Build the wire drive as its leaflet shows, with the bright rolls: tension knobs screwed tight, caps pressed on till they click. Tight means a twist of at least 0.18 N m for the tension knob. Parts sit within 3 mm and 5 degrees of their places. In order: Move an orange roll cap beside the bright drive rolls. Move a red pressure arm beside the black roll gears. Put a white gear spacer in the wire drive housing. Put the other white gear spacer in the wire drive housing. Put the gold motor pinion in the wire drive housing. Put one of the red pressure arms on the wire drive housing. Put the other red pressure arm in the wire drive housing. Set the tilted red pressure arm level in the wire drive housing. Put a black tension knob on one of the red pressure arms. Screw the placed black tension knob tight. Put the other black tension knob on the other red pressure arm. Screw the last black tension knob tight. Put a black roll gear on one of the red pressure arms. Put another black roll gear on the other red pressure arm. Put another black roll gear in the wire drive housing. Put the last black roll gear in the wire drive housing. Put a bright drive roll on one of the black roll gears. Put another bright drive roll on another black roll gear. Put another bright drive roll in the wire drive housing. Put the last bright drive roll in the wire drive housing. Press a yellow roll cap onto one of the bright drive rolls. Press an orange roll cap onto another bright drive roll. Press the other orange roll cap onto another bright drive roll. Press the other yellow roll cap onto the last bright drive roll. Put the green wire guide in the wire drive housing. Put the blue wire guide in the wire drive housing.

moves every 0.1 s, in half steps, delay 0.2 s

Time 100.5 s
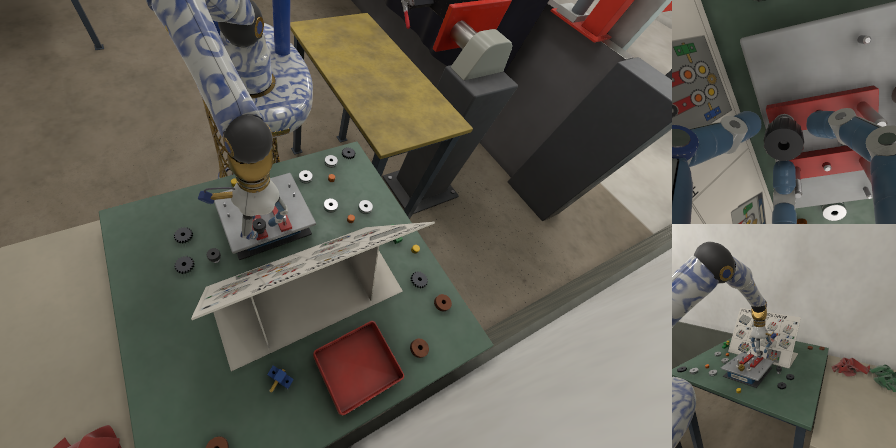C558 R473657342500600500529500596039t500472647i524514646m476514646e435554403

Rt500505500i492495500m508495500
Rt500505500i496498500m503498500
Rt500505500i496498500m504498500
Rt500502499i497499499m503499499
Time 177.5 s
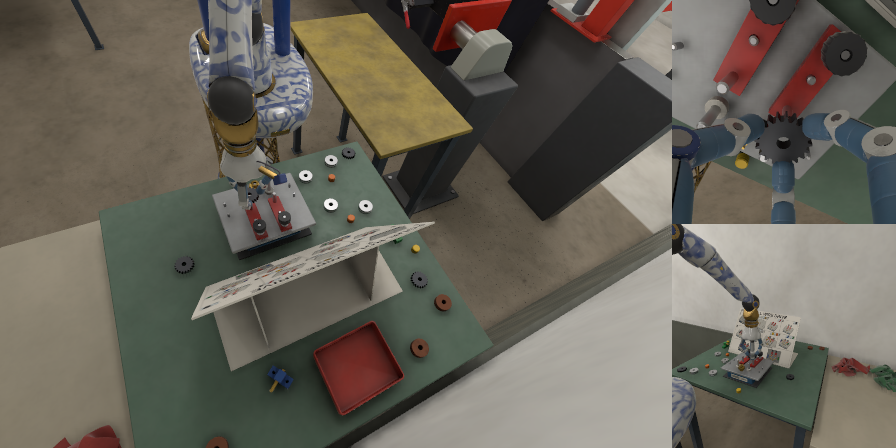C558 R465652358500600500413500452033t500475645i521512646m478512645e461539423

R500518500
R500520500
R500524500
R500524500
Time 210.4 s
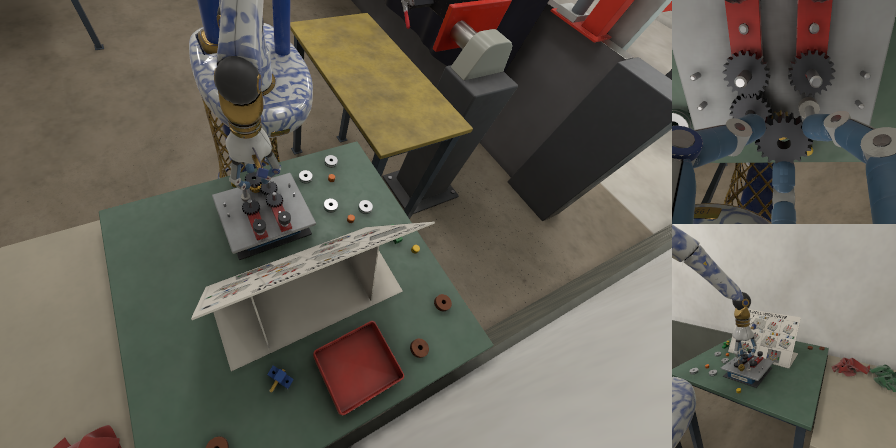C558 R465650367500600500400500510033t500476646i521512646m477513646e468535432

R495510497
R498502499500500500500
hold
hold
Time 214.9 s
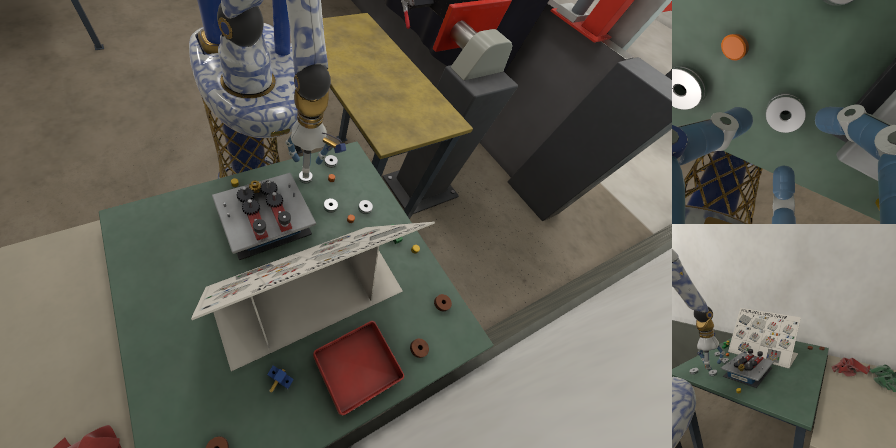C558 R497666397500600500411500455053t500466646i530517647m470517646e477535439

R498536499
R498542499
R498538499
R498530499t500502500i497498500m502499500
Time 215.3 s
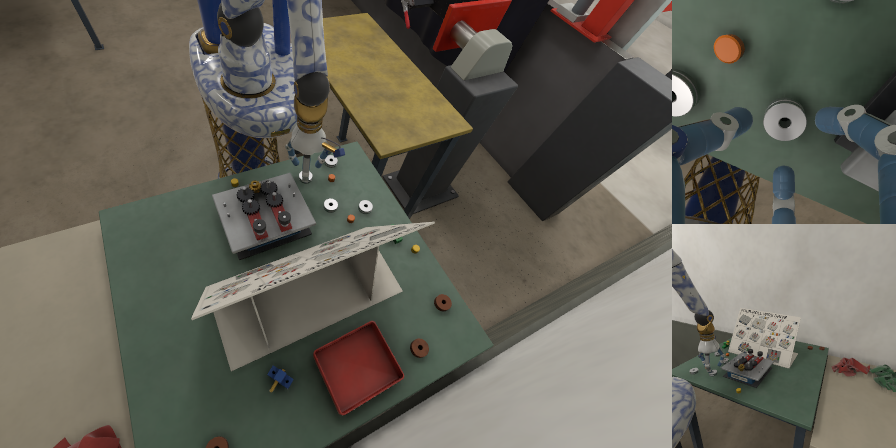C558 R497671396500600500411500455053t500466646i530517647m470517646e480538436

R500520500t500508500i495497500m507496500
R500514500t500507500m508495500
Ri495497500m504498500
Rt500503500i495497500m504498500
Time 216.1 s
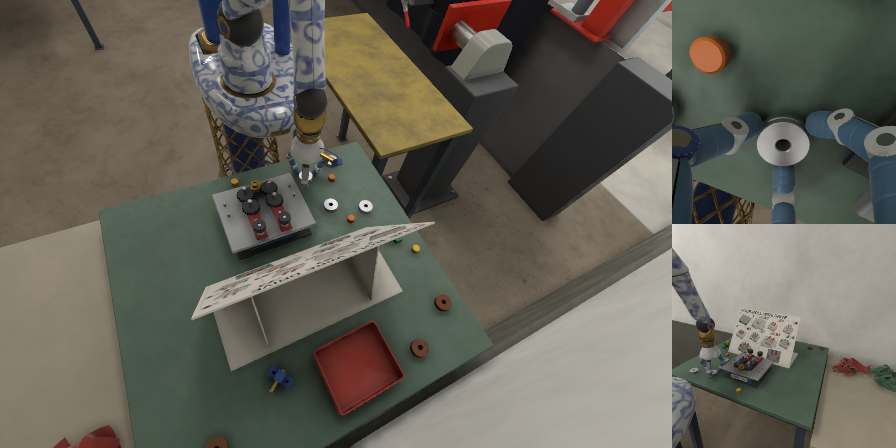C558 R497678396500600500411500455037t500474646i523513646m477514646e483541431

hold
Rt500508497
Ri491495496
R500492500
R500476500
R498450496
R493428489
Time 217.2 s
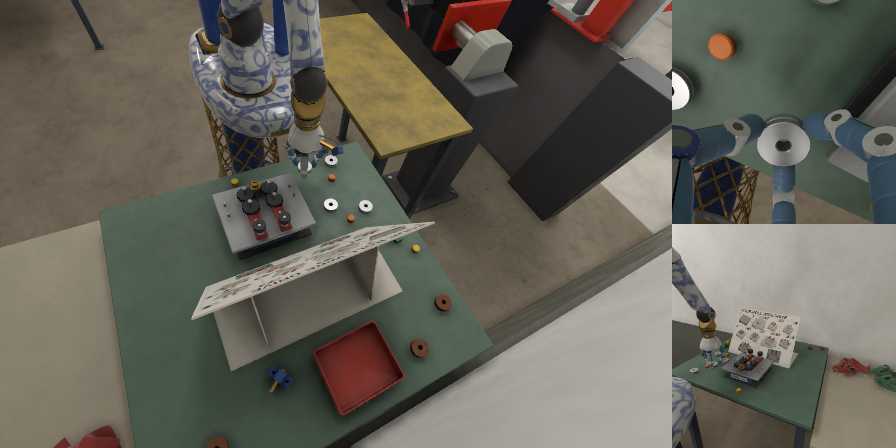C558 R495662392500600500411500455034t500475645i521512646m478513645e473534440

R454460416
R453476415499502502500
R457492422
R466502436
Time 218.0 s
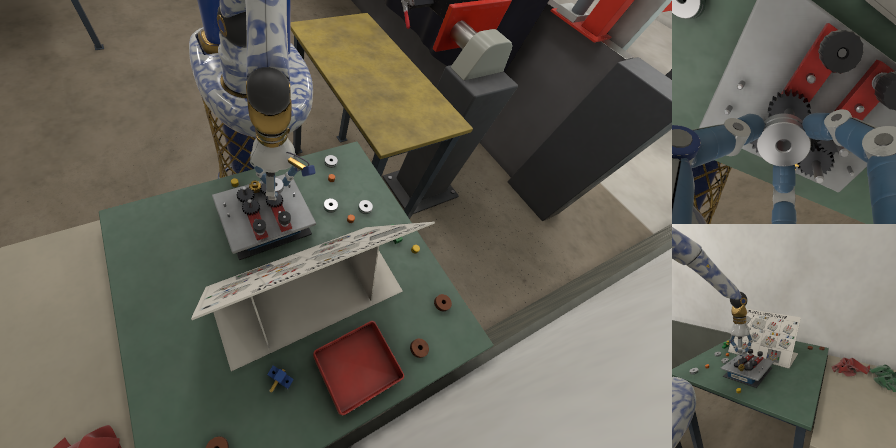C558 R479652364500600501410500456033t500475645i521512646m478513645e471538428

hold
hold
R502502501
R501506503
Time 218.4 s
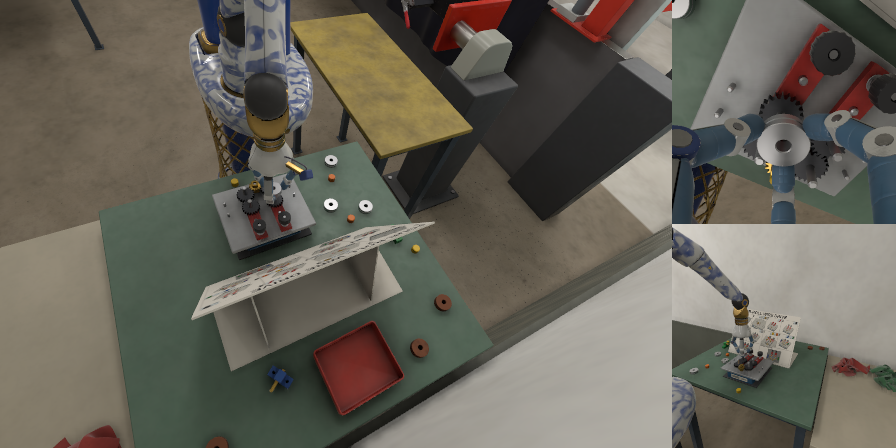C558 R479652363500600500410500456034t500475645i521512645m478512646e472538428

R501512503
R502514501
R500518500
R500522500
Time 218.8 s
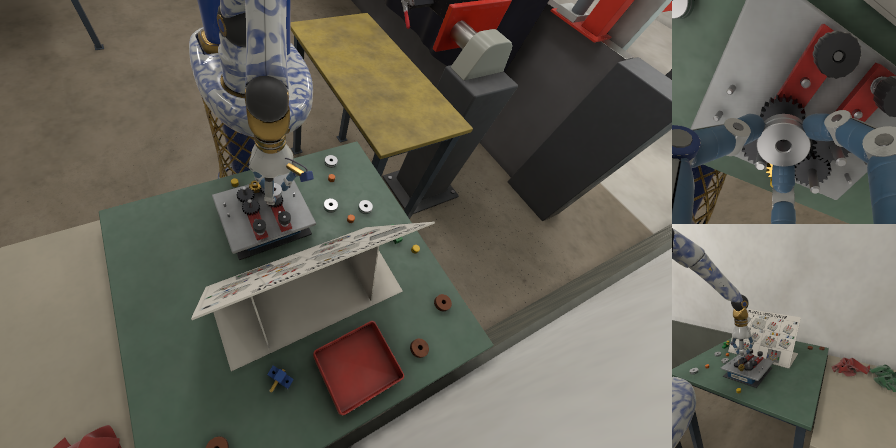C558 R479654364500600500410500456034t500475645i521512645m478512646e472539427

R500522500
R500518500t500506498i494496498m508495497
R500512500t500502499i498499499m503498499
R500506500t500499500i501500500m499500500
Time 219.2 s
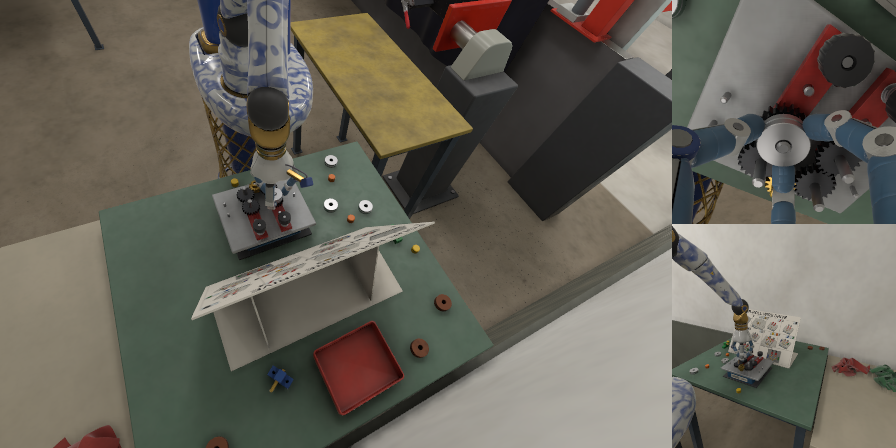C558 R479659364500600500410500456034t500475645i521512645m478512646e473540425

R500502500t500499500i501501500m499501500
Rt500499500i501501500m499501500
Rt500499500
Rm499500500
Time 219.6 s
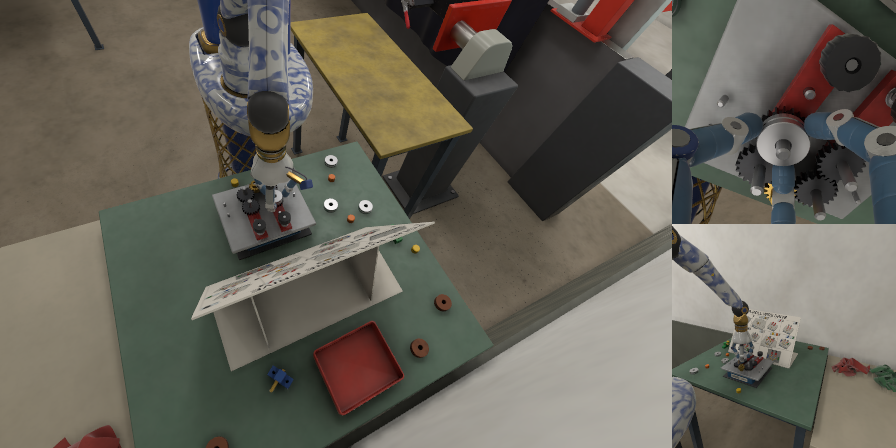C558 R479660364500600500410500456038t500473646i523513646m476513646e474541424

hold
R500488500
R500474500t500498500i502501500m498501500
R502458501t500494500i505503500m496503500
R507452504i506503501m496503501
R527468509t500496501i505503501m496503501
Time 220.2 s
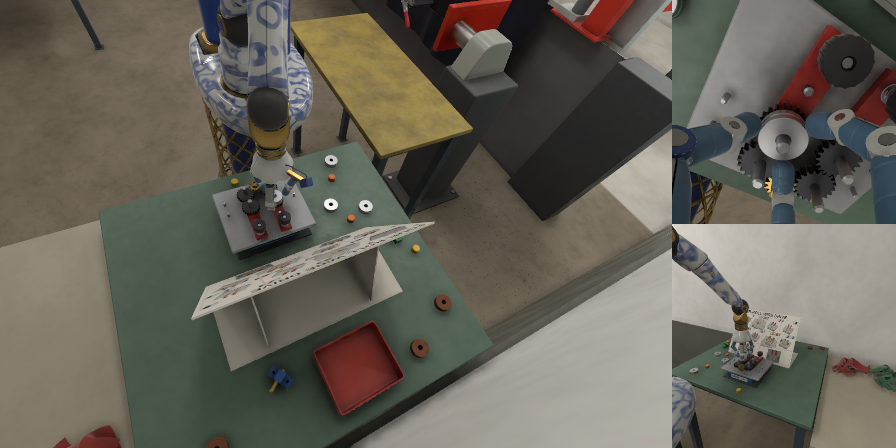C558 R479658363500600500410500456039t500472646i523514646m475514646e473540425

R550494513t500498501
R575518518
R591532523t500499500
R596542526
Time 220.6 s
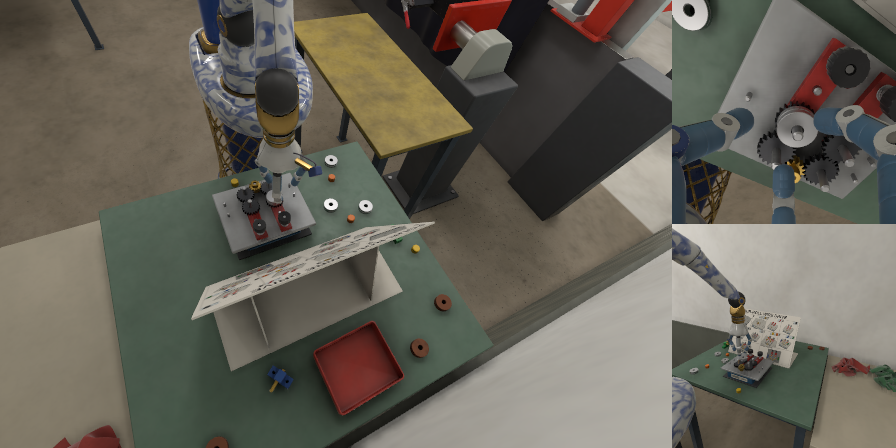C558 R487652366500600500410500456052t500466647i529517647m470517647e475539430

R594546525
R581542520
R566534518
R546524513
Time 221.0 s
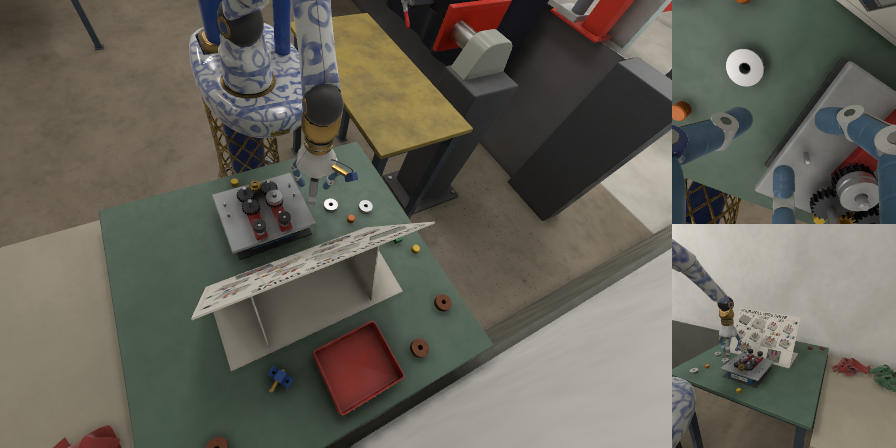C558 R507661371499600500410499456052t500466647i529517647m470517647e486544428

R526514506
R510506503
R503502502
hold
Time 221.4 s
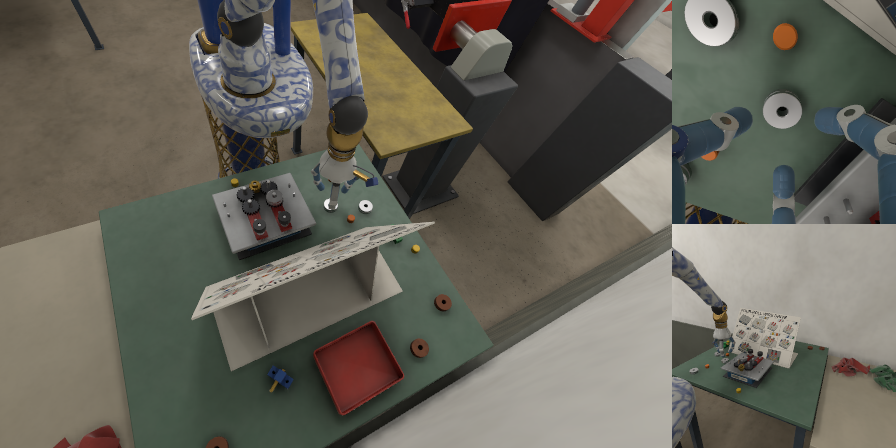C558 R515666373499600500410499456052t500466647i529517647m470517647e490547428

hold
R498512499500494500500
R498526499500488500500
R498536499500486500500
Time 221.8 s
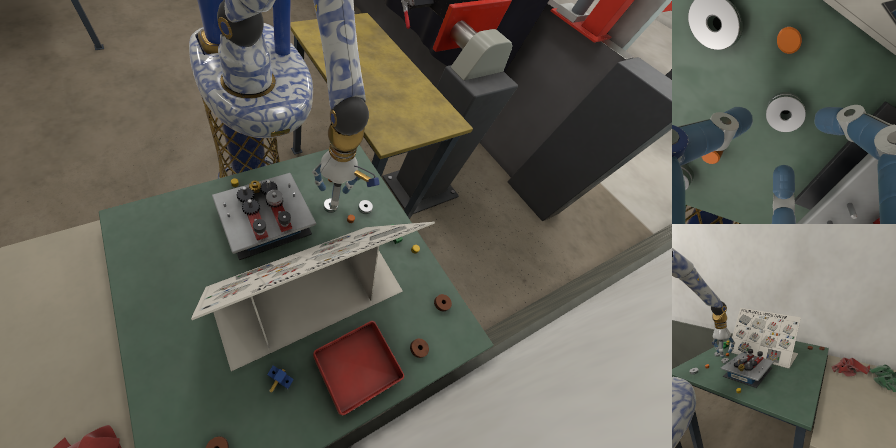C558 R516666373500600500410500456052t500466647i529517647m470517647e490547428

R498542499500488500500
R498538499
R500532500t500503500i498498500m503499500
R500522500499498497500t500505500i496497500m505497500
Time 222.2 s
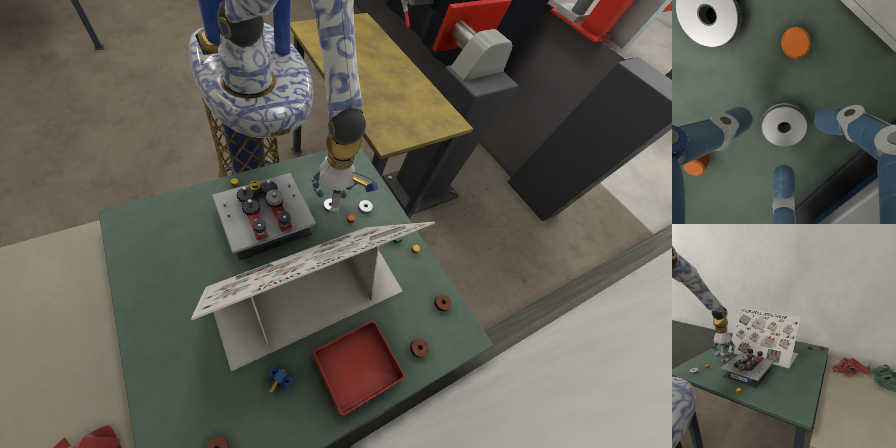C558 R515674373500600500415500448053t500466647i529517647m470517647e492550424

R500514500t500505500i496497500
R498506499500500500500t500505500i495498500m505497500
Rt500505500i495498500
Ri496498500m504498500
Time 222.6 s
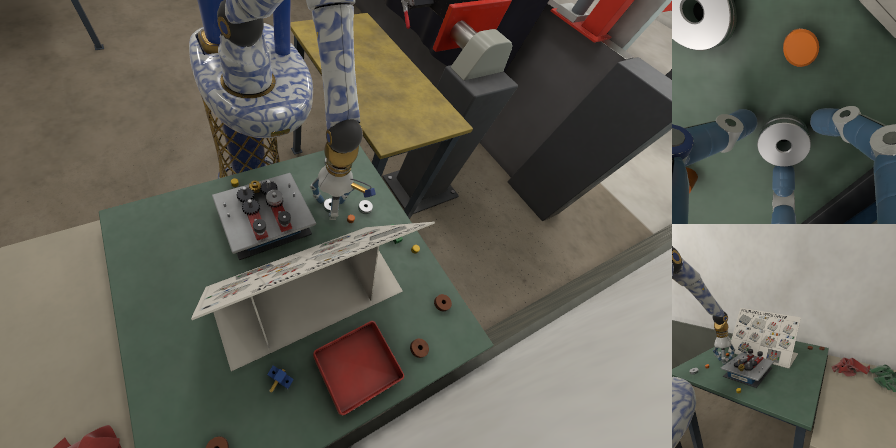C558 R515678373500600500415500447045t500470647i526515647m473515646e493552422

R502504501t500502499i497498499m503499499
Rt500506498i493496497m508496497
Rt500509496i489493495m512493495
Rt500509497i489493495
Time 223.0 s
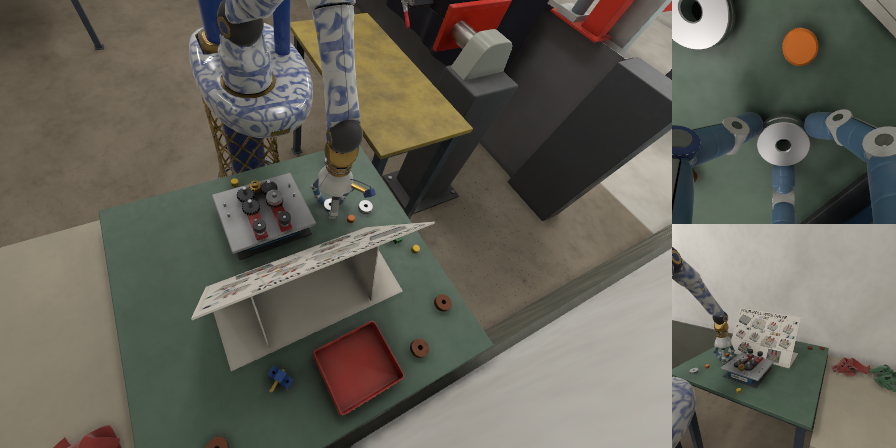C558 R515679373500600500415500447037t500474646i522513647m476514646e493553422

hold
R500500500i490494496
R500490500
R498474499500498500500
R491448499500492500500
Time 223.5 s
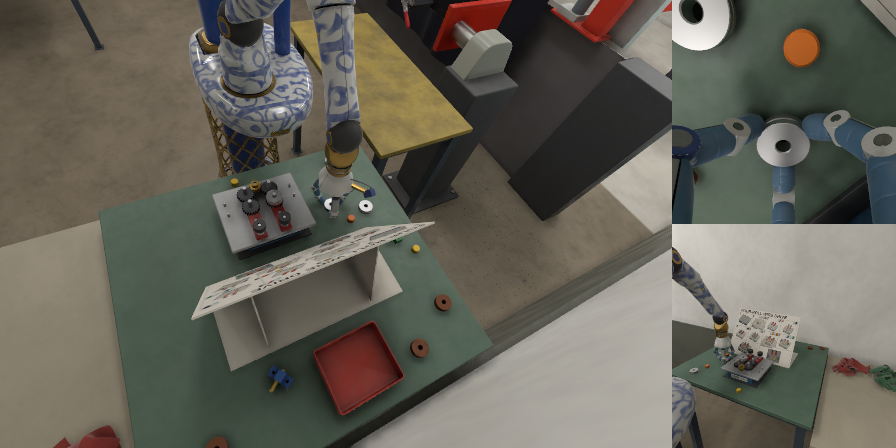C558 R515678373500600500415500447033t500475646i521512646m478513645e493552422

R480426495500484500500
R459418488500474500500
R439422481499466502500
R422434475499462502500
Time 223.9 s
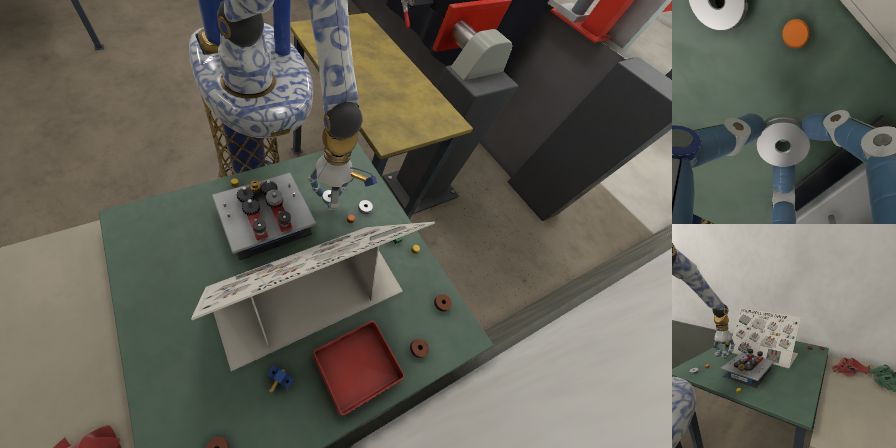C558 R511664372501600500422501437033t500475646i521512646m478513645e485545427

R412448472502462501500
R405462468502462501500
R404472467501462503500
R403482469501462503500
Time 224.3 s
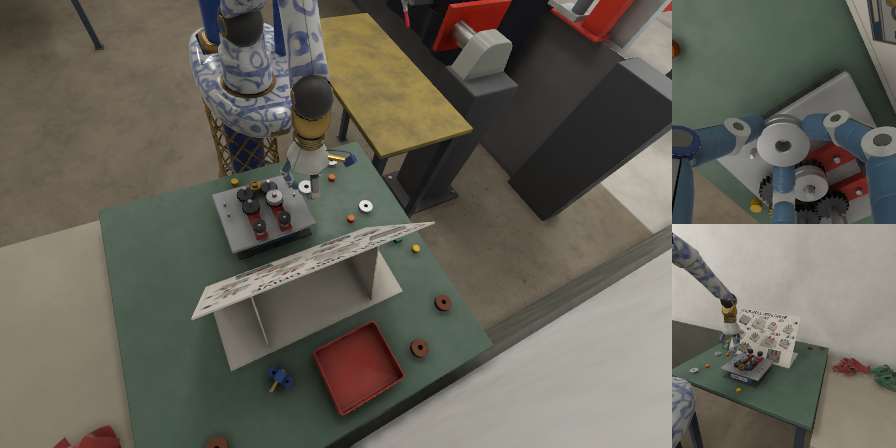C558 R495653367501600500440500420033t500475646i521512646m478513645e476539428

R403490469499464502500
R412500472500470500500
R428506477502476501500
R453510484501486503500
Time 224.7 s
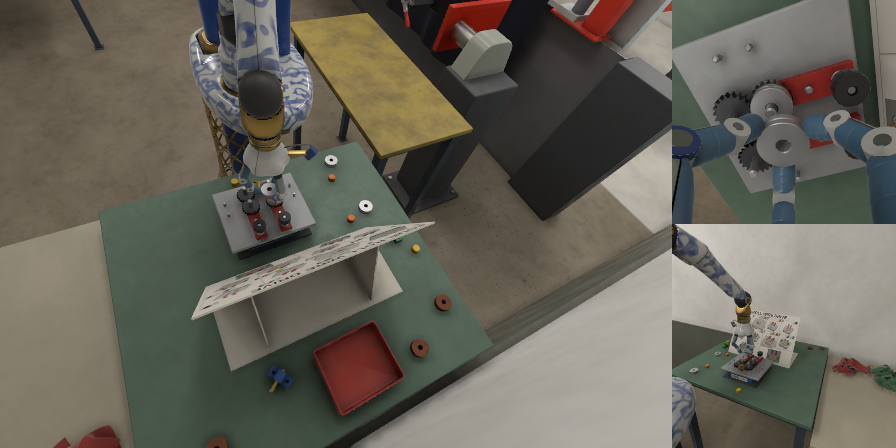C558 R474650360501600500464500407033t500475646i521512646m478513645e466538426

R475510492
R489508498
hold
Ri489495496m510493496
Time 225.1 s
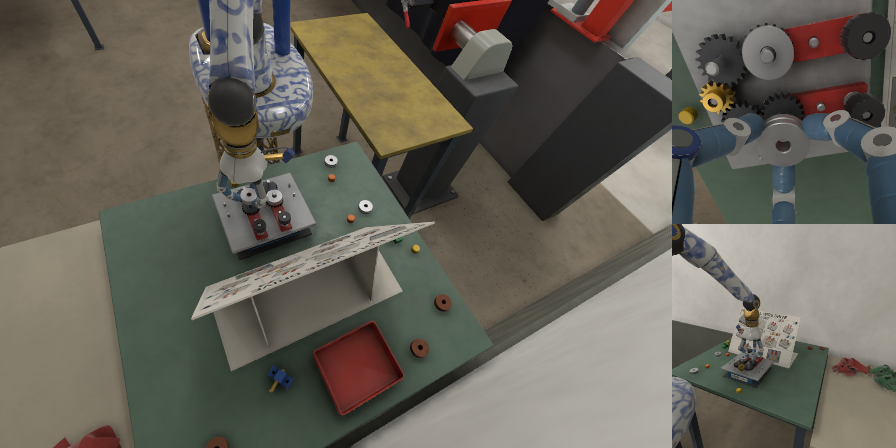C558 R465652357500600500473500404033t500475646i521512646m478513645e462539422

R500498500
hold
R500502500
R502506501
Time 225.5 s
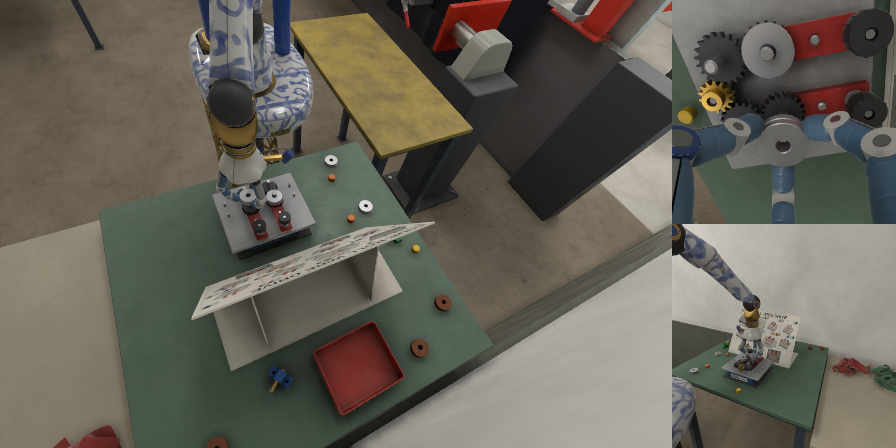C558 R465653357500600500472500404033t500475646i520512646m477512646e462539422

R502512501
R502514501
R500518500
R500522500
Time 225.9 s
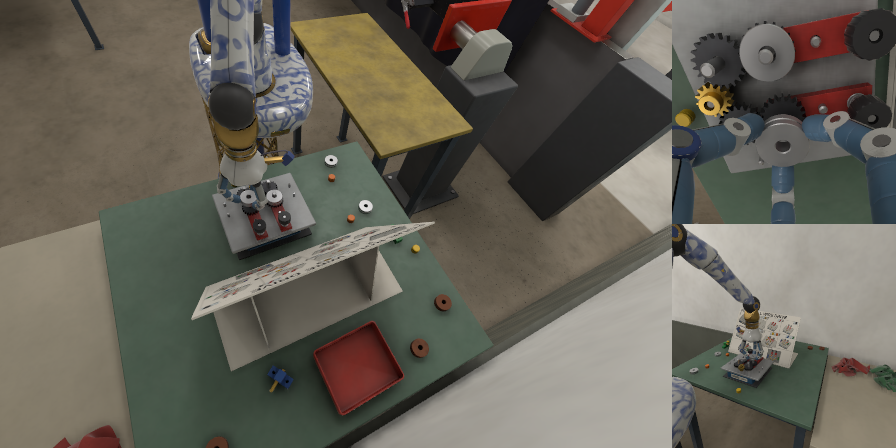C558 R465655357500600500472500404033t500475646i520512646m477512646e463539422

R500522500
R500518500t500506498i493495497m508495497
R500512500t500502499i498498499m503498499
R500508500t500499500i501500500m499500500
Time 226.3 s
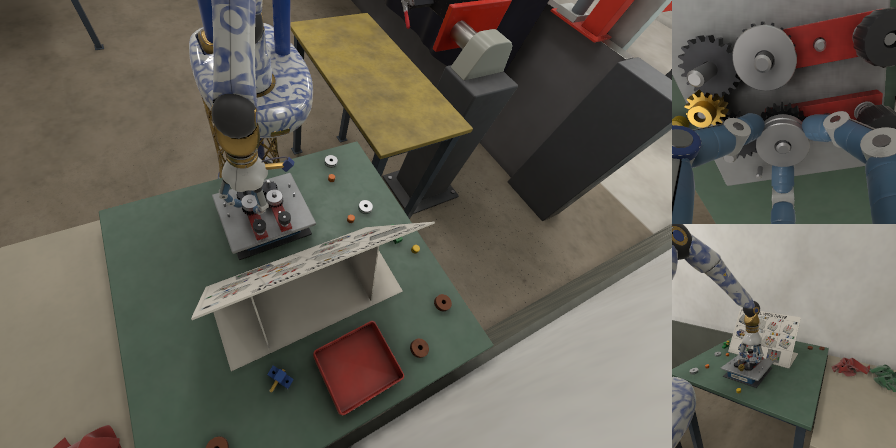C558 R465660357500600500472500404034t500475646i520512646m477512646e463541418

Rt500499500i501501500m499501500
Rt500498500i501501500m498501500
Ri501501500
hold
R499498502i501501500
R499488502t500499500i503502500
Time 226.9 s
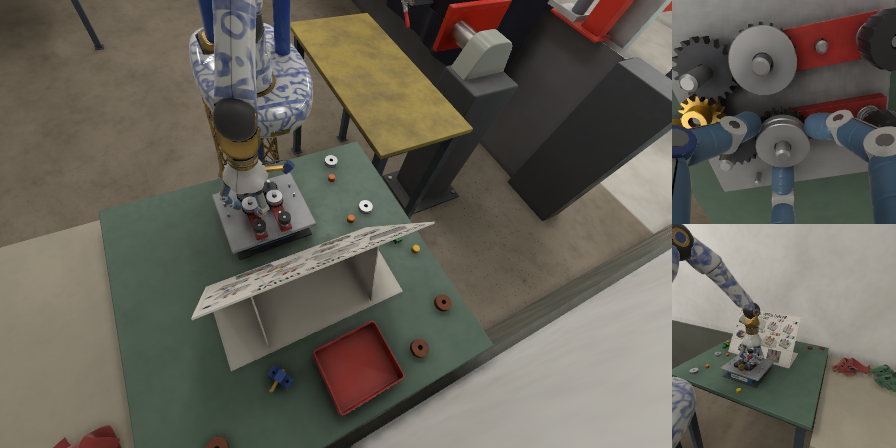C558 R466661357500600500472500404039t500472646i522513646m475514646e464542418

R500474500t500497500i505502500m498502500
R500458500t500494500i506503500m496503500
R504448505
R517458522500498500500i503502500
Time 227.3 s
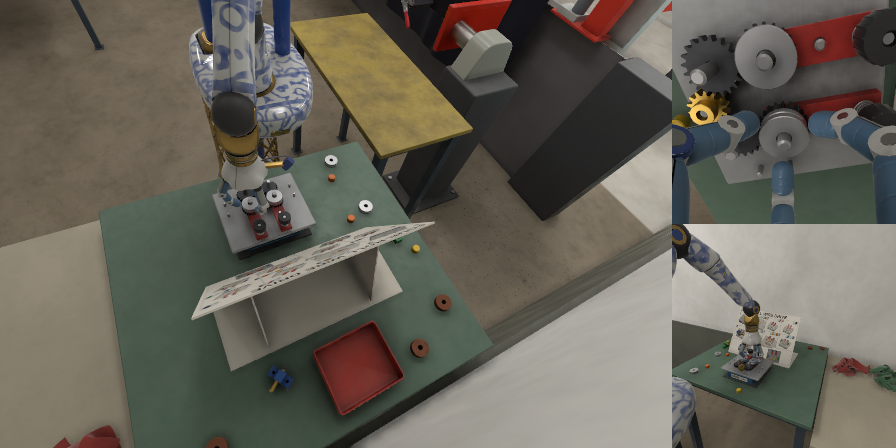C558 R465657357500600500472500404044t500470646i526515646m474514646e463541420

R534478541
R554494559500496500500
R566504573500494500500
R571512581501492498500
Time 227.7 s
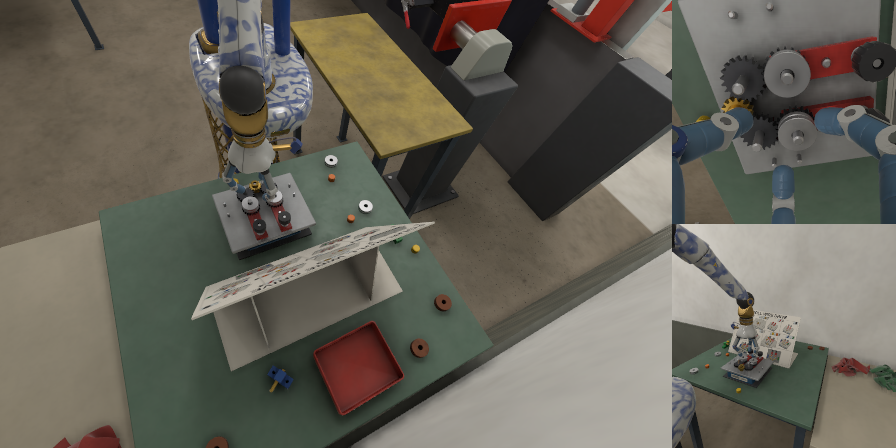C558 R473650365500600499474499403052t500466646i529517646m471516646e463535430

R572518579501492498500
R572520579502492501500
R573522582502494501500
R571524581501494498500
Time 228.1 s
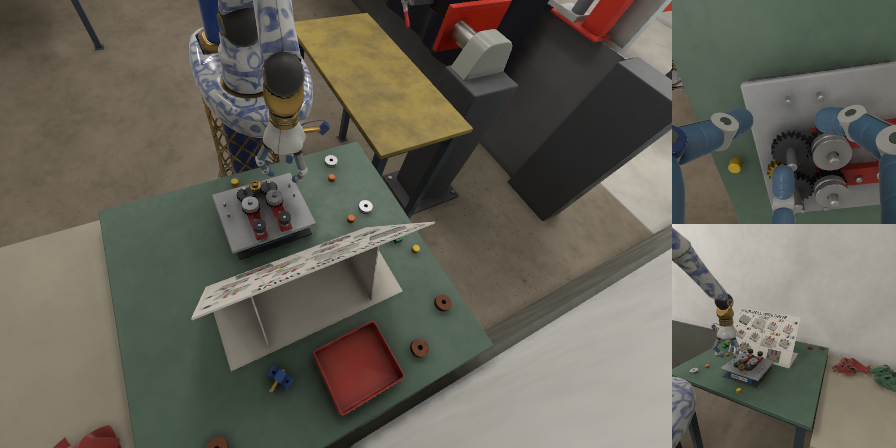C558 R486652380500600499479499402052t500466646i529517646m471516646e465533436

R570526578501492498500
R571528576501492498500
R570528575501492498500
R558528566501494498500
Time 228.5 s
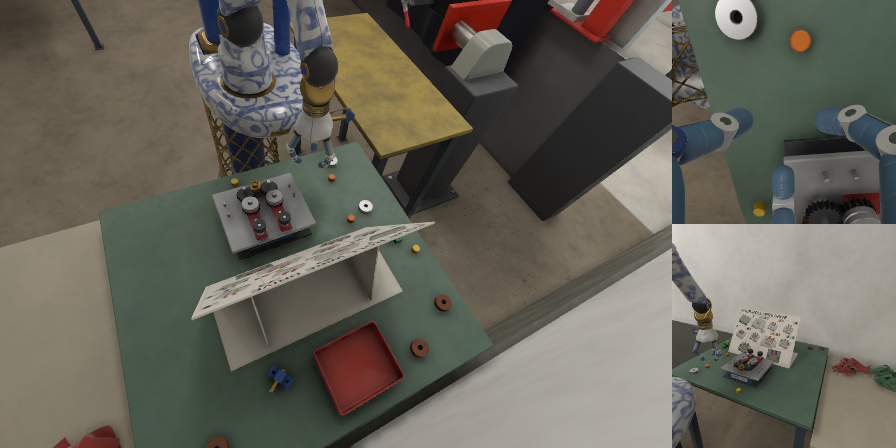C558 R502658398499600499484499401052t500466646i529517646m471516646e469533441

R546526552501496498500
R531522534
R517516519
R507508508
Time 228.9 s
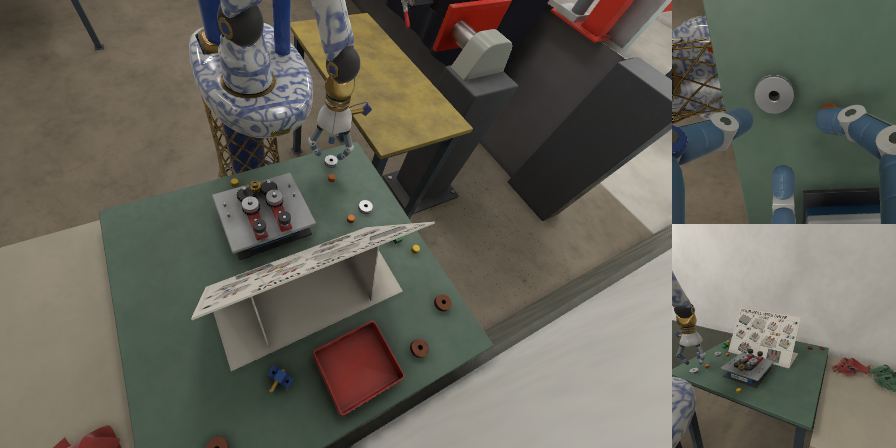C558 R514664411499600499488499401052t500466646i529517646m471516646e477534443

hold
R500500500
hold
hold
hold
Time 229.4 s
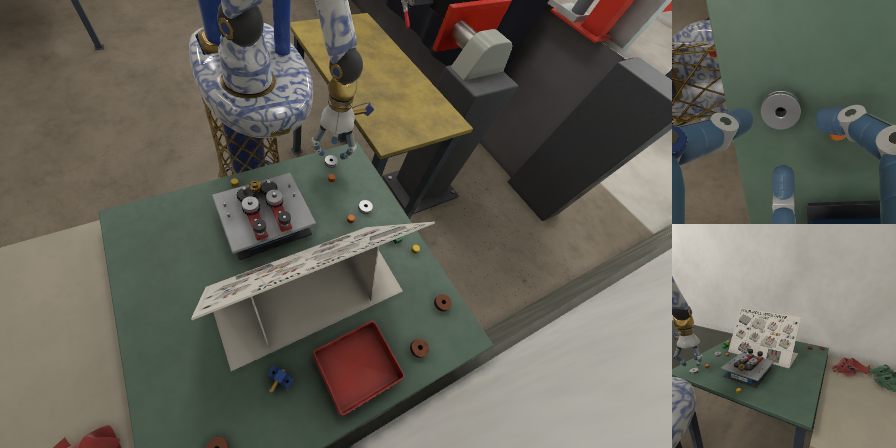C558 R515666413500600500488500401052t500466646i529517646m471516646e479535443

R502512501500494500500
R501526503500488500500
R501538503500486500500
R500542504500488500500
R501538503500492500500
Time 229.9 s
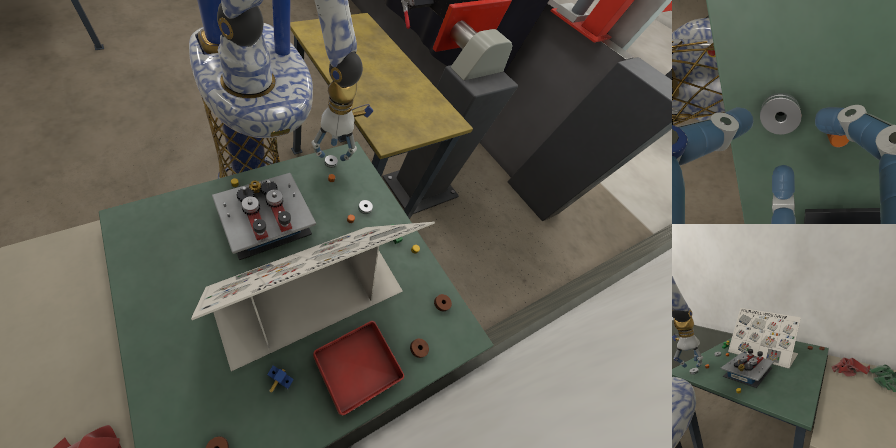C558 R515670413500600500493500400052t500466646i529517646m471516646e482537440

R500530500t500502500i498499500m502500500
R500522500t500507500i494496500m507497500
R500514500t500501500i499499500m501499500
Rt500504499i494496498m506496498
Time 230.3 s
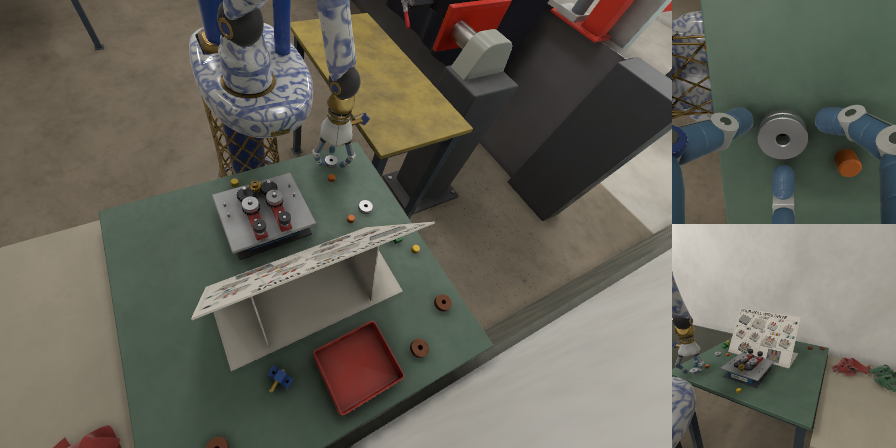C558 R515677413500600500498500400051t500466646i529517646m471517646e486540437

Rt500503501i497498501m502499501
Rm503499501
R500502500t500503501i498499501m497502501
Rt500505500i496498500
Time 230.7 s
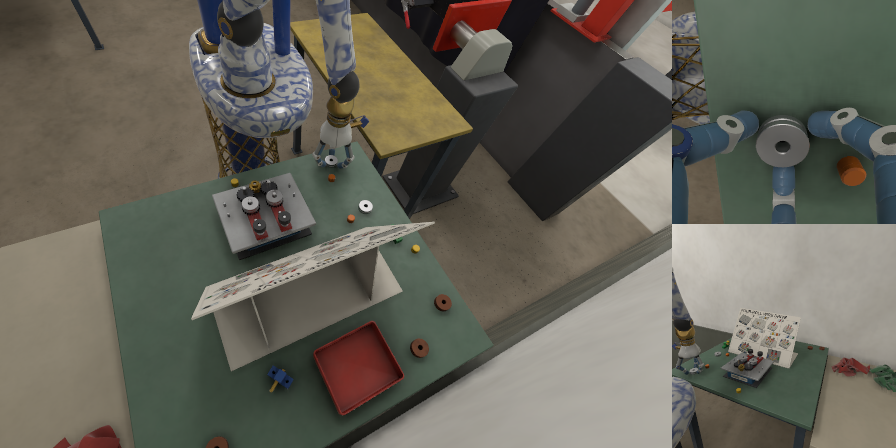C558 R515678414500600500498500400040t500471646i524514646m476514645e487541436

Rt500503499i496498499m504498499
Rt500506498i492496497m510494497
Rt500509497i489493495m515491495
Rt500509497i489493495m512493496
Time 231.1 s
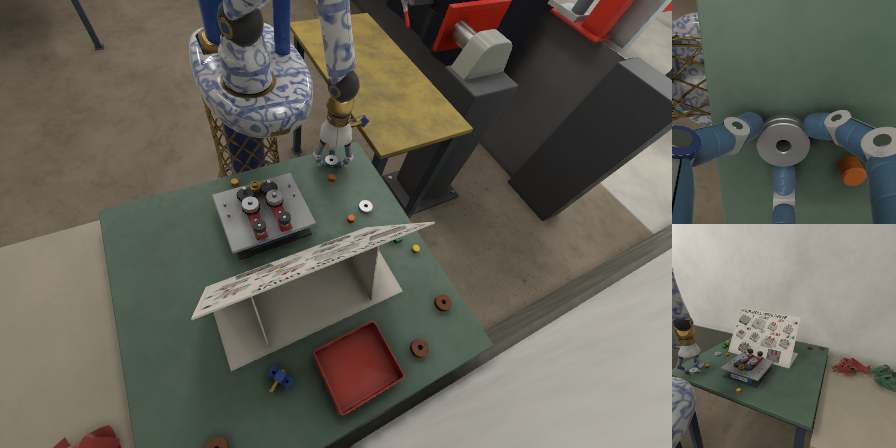C558 R515678414500600500498500400036t500474646i521512646m476514646e487541436

hold
R498500499
R498492499
R498478496
R485458486500496500500
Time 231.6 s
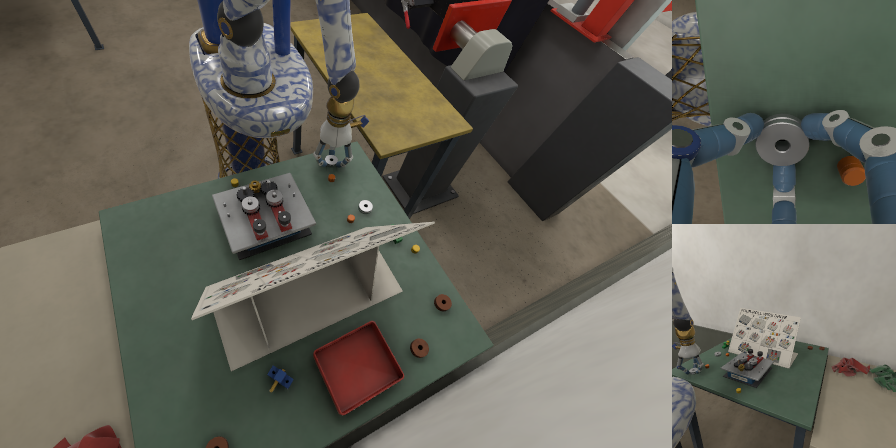C558 R515678414500600500498500400033t500475646i520511646m478513646e487541436

R469446470500492500500
R451440453500488500500
R438442439500484500500
R433446433499480502500
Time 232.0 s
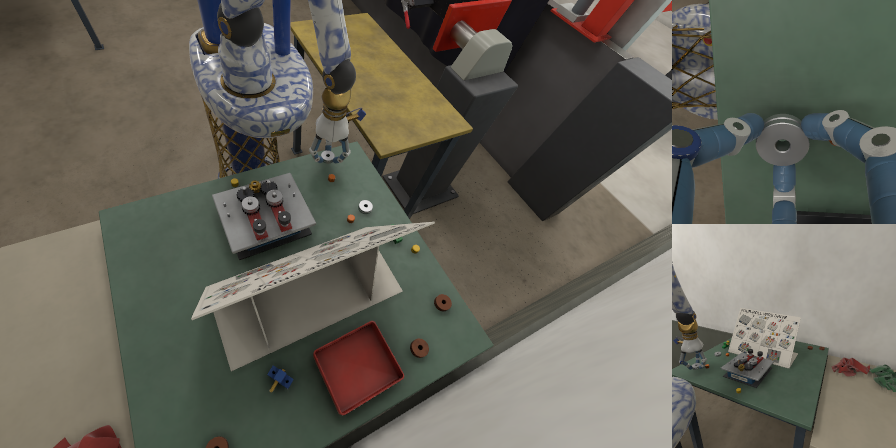C558 R509667407501600500504500400033t500475646i520511646m478513646e476535439

R432450430501480503500
R430454429501480503500m510492495
R428458425499480502500
R428464425499482502500
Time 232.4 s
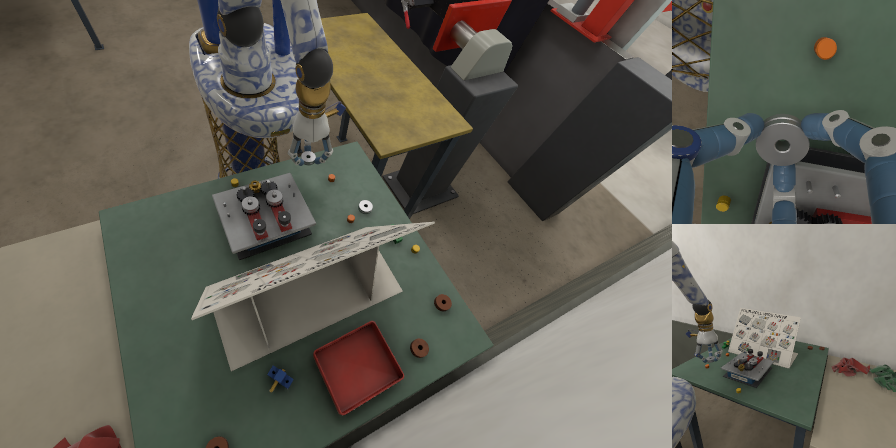C558 R497657395501600500517500401033t500475646i520511646m478513646e467532440

R428472428499482502500
R435484437499484502500
R449496449499488502500
R468508467
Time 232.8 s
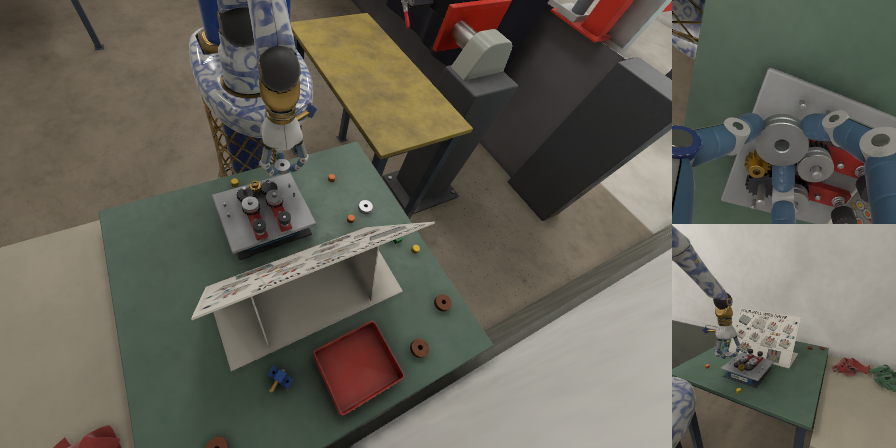C558 R481650379501600500531500405033t500475646i520511646m477512646e461532438

R485514482
R497510494499500502500i491494496m511493495
R498504499
R499500502
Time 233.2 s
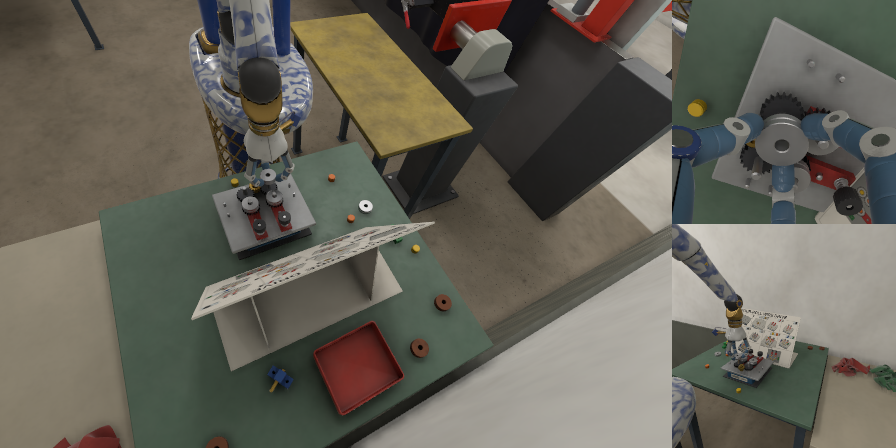C558 R475652373500600500534500406033t500475646i520511646m477512646e460534432

hold
hold
hold
R500502500
R500506500
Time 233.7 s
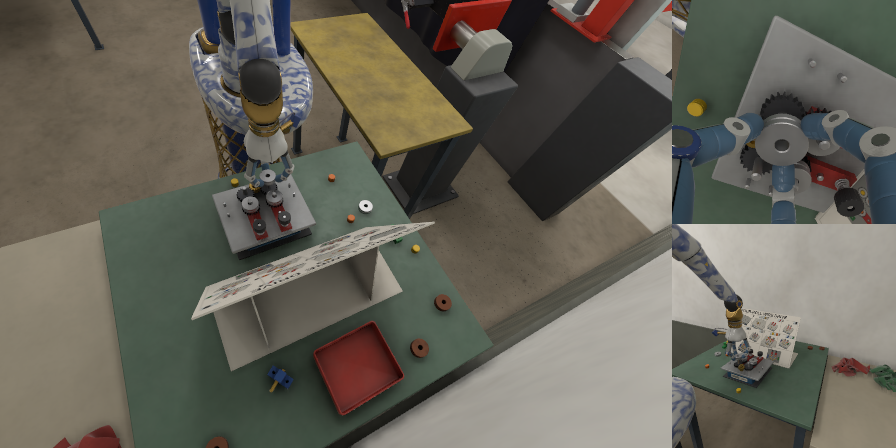C558 R475653373500600500534500406033t500475646i520511646m478512646e460534432

R500510500
R500514500
R500518500
R500520500
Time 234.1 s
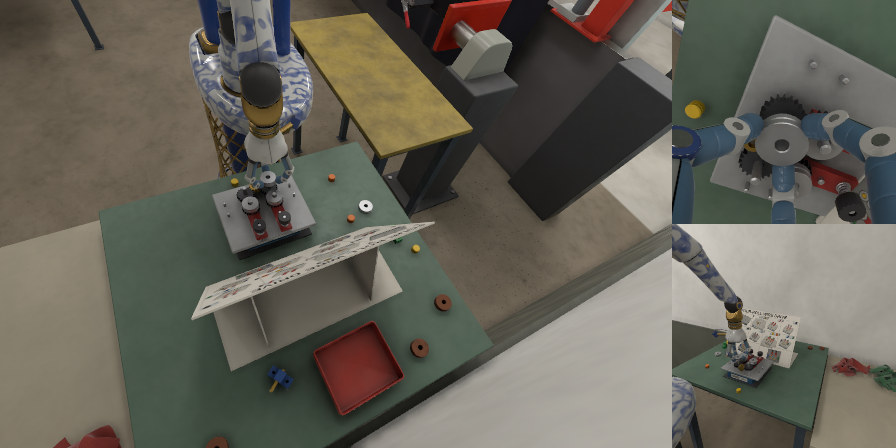C558 R475655373500600500534500406033t500475646i520511646m478512646e460535431

R500520500
R500518500t500507497i494495497m508495496
R500514500t500502499i498498499m503498499
R500508500t500499500i500501500m499500500
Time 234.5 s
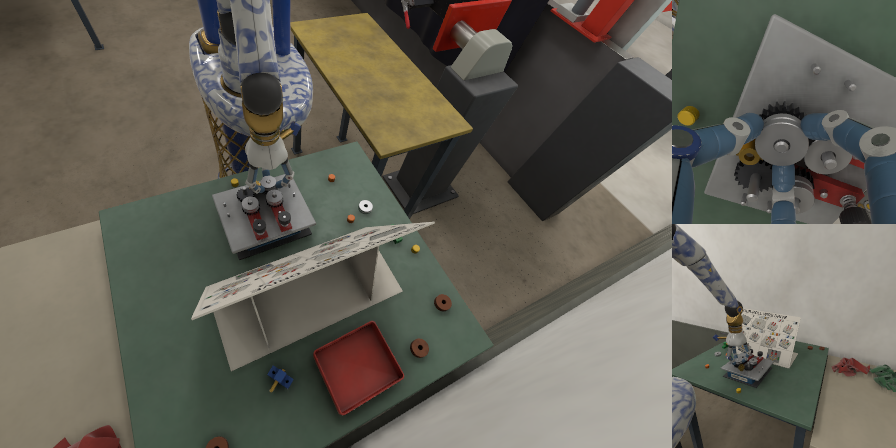C558 R475659373500600500534500406033t500474646i520511646m478512646e461536428

Rt500499500i501501500m499501500
Rt500498500i501501500m498501500
Rt500498500i502501500m498501500
Rt500498500i502501500
Rt500499500i503502500
R500490500
